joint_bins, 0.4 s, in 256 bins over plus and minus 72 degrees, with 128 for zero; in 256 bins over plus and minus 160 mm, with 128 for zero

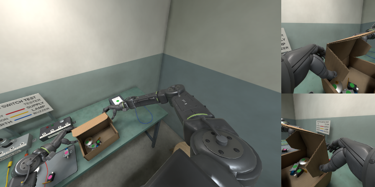R joints 70 46 -103 78 6 24 105, 575 -115 966, -6 71 -71, 84 42 35, 53, tips 12 6 104, 17 71 106, 3 72 105, -11 72 102, -23 74 92. L joints 18 21 -18 91 -108 48 172, 560 75 968, 4 -71 -71, -89 29 -35, 52, tips 12 -6 104, 18 -72 105, 3 -72 105, -11 -72 102, -23 -73 92. Torso joints 823. Base. Camera 122 -53 1503, 61 -47 -64, -61 -79 0

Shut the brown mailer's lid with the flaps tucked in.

126 129 130 132 129 124 125 163 128 128 128 128 128 128 128 128 128 128 128 128 128 128 128 129 127 127 126 130 128 125 165 129 128 129 128 128 128 128 128 128 128 128 128 128 128 128 128 128 128 128
